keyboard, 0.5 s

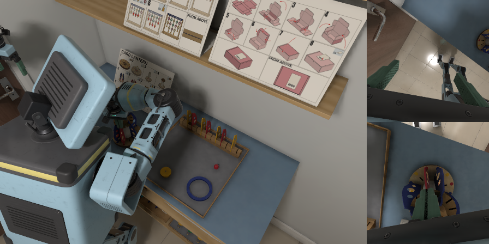R -324 1002 827, 1 100 0, -99 1 11, 3. L -747 694 889, -1 100 0, 97 1 -26, 110. Base. Camera 1157, 0 76 65, 100 0 0

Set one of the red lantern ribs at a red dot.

R> f1 z10
